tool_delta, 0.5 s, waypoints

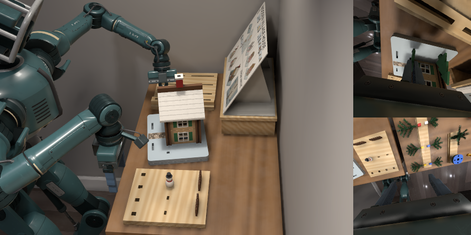R -206 873 929, 0 100 0, -12 0 -99, 84. L -114 1104 1582, 2 90 -44, 100 0 5, 5. Base. Camera 1202, -4 60 80, 100 6 0

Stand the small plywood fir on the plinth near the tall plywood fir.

R500500500 L489501513499501500495
